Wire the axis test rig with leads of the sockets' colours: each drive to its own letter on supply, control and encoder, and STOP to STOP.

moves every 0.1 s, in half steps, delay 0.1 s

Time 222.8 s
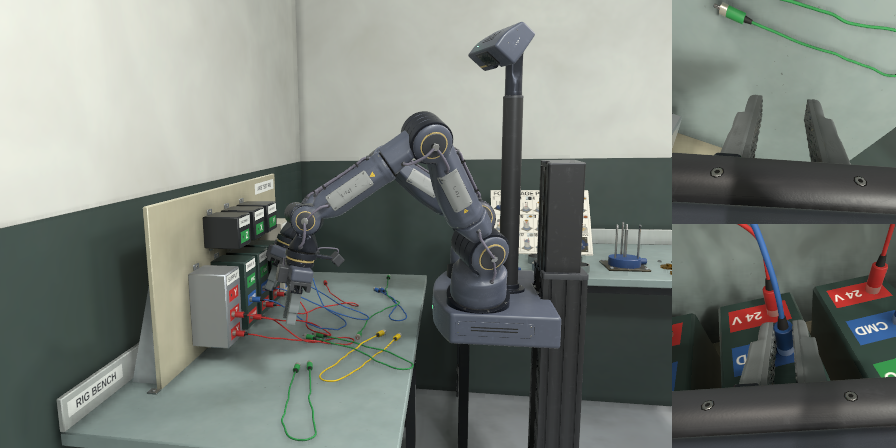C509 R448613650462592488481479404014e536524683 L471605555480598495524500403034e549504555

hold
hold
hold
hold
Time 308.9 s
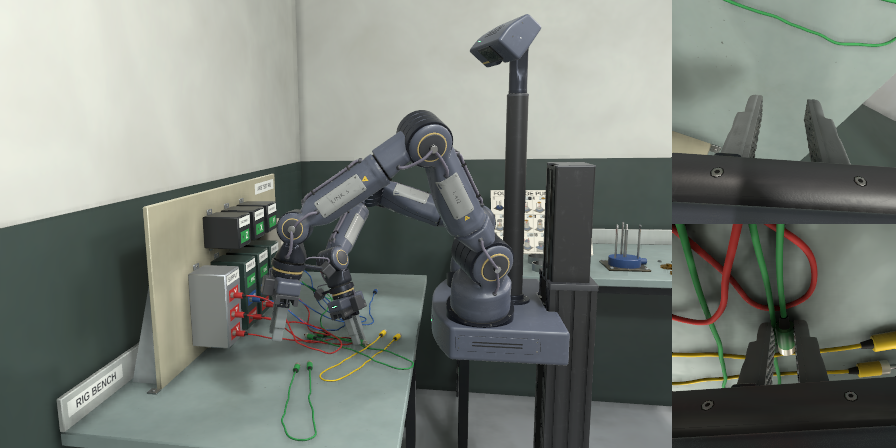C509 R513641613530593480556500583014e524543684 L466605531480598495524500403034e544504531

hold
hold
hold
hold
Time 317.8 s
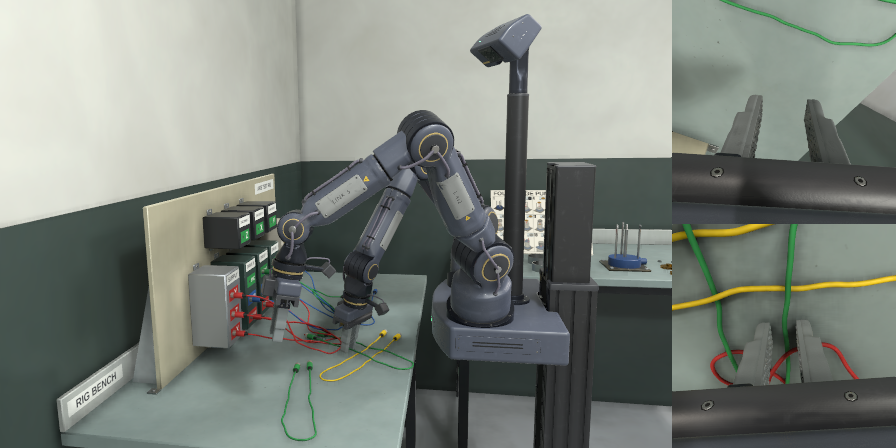C509 R504641602484598513439500421020e551520620 L466605529480598495524500403034e544504531

hold
R503498501500500500497
hold
R501498502501500502497
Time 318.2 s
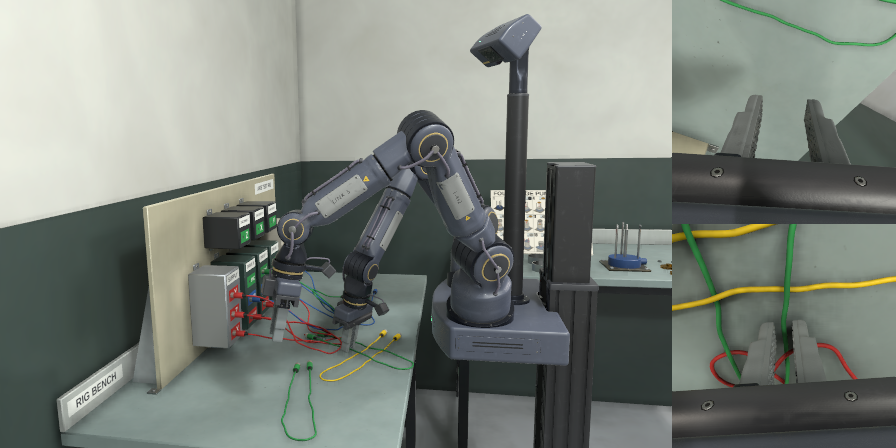C509 R504641602484598513439500421014e551520620 L466605529480598495524500403034e544504531

hold
R503500501500500500497
hold
R503498501498500501497
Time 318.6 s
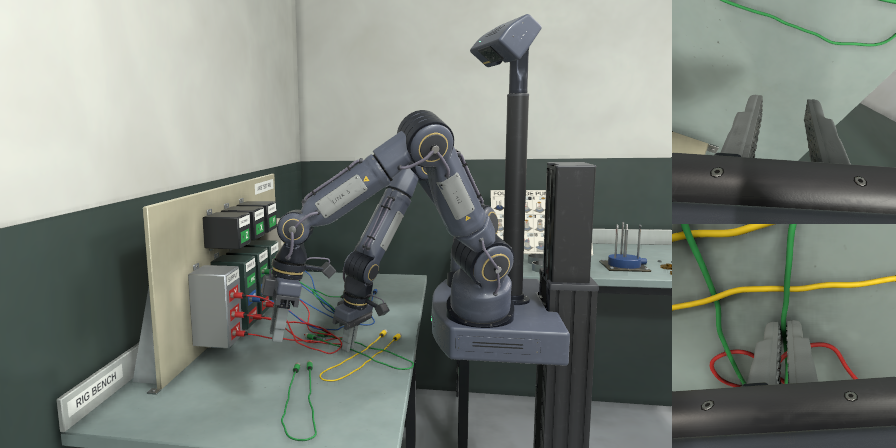C509 R504641602484598513439500421005e551520619 L466605529480598495524500403034e544504531

R503498501
R503498501500500500500
hold
hold
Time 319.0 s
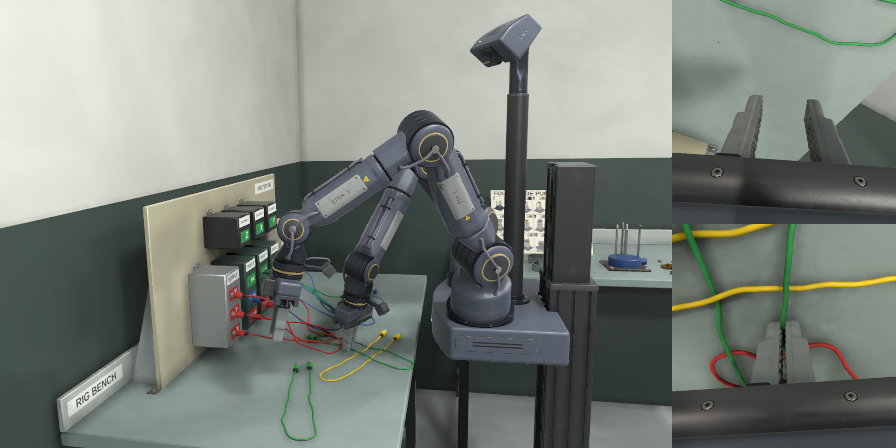C509 R504641602483598513439500421003e551520619 L466605529480598495524500403034e544504531

R511482482500494500506
R520466458500486500500
R527464433500478500500
R531470419500470500500
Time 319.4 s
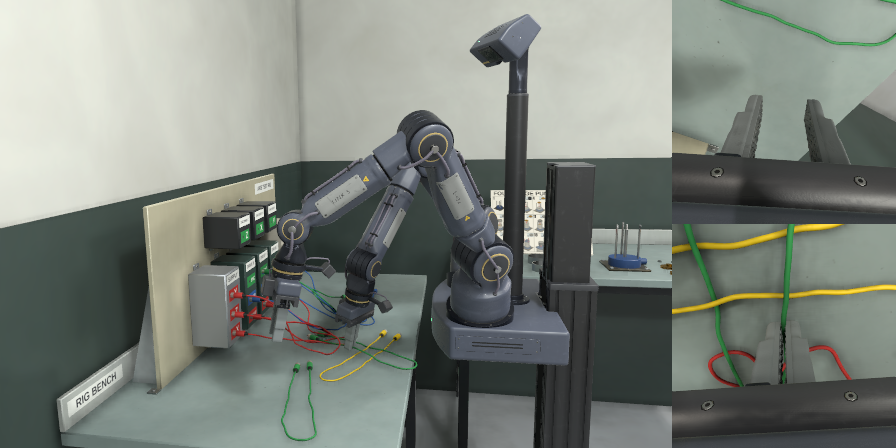C509 R506638598483598512442500418003e554518619 L466605529480598495524500403034e544504531

R527468412500462500500
R520462410500454500500
R512454412498448501500
R507446420498444501500
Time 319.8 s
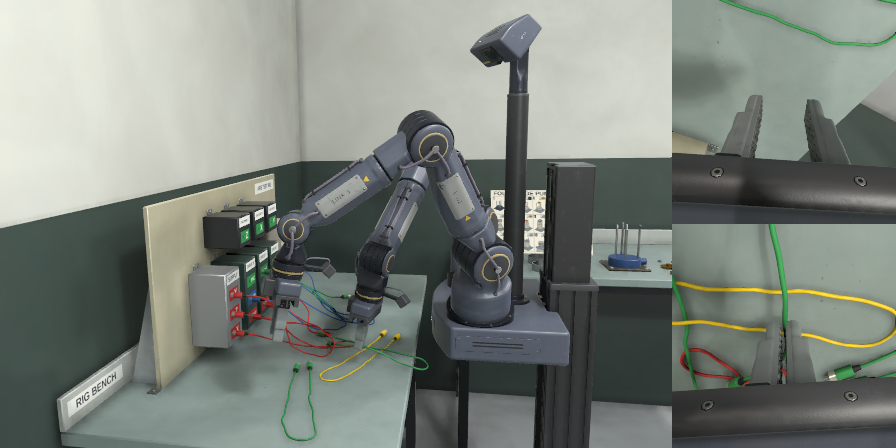C509 R511630577480598506472501404004e559516616 L466605529480598495524500403034e544504531

R505434427500438500500
R501426437500432500500
R502424445498426501500
R501430449498424501500
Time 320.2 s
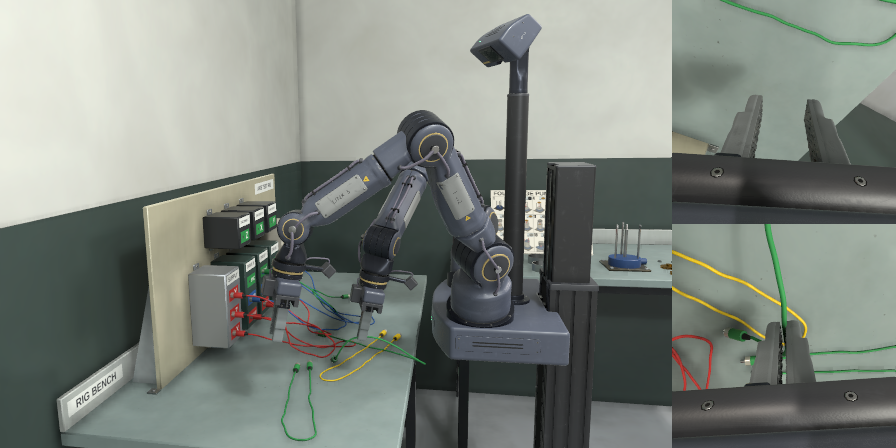C509 R512618563479598498512500401004e558515619 L466605529480598495524500403034e544504531

R504456453500426500500
R507480454500424500500
R512514457500424500500
R516542464500430500500
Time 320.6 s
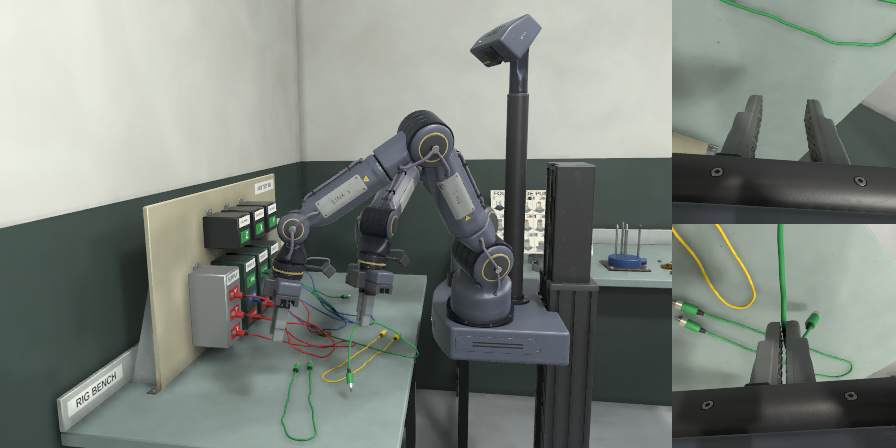C509 R512608551485598485570500428004e550517624 L466605529480598495524500403034e544504531

R519568479500448500500e460548494
R520586498498466501500
R520594511498480501500
R517590516500488500500
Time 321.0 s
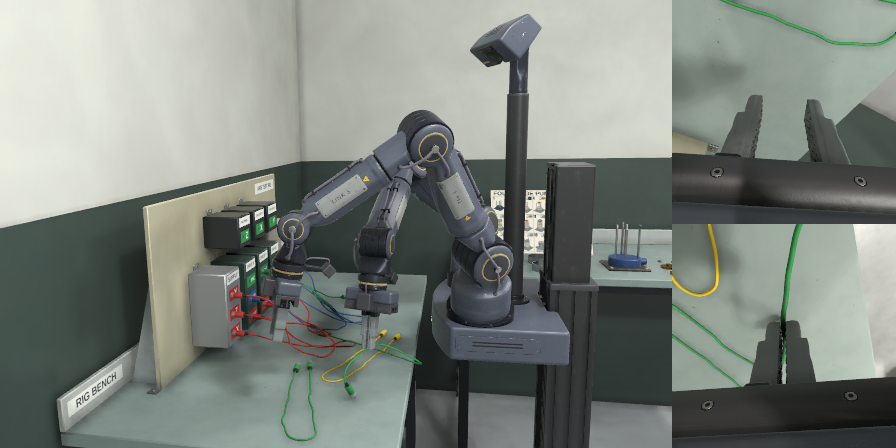C509 R516624547491598481590500456004e543527622 L466605529480598495524500403034e544504531

R516578516500494500500
R512562513500496500500
R507534508
R504510505
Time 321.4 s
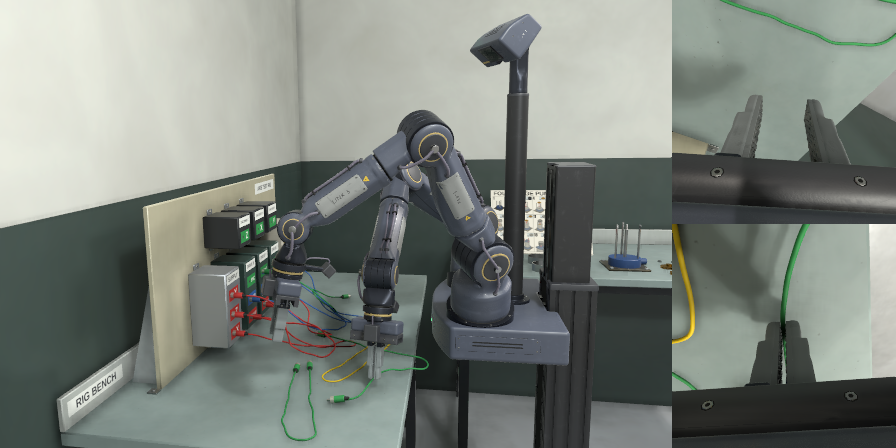C509 R519640550492598481592500461004e541533619 L466605529480598495524500403034e544504531

hold
hold
hold
R502498499500500500519
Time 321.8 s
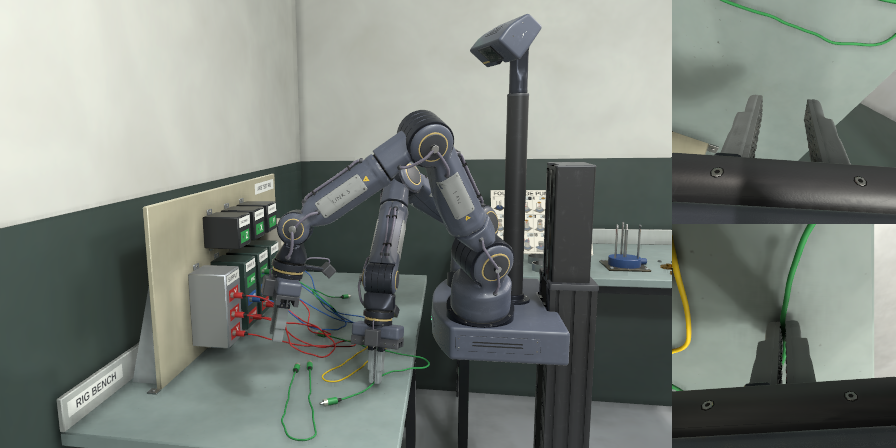C509 R519640550492598481592500461004e541532619 L466605529480598495524500403034e544504531

hold
hold
hold
hold
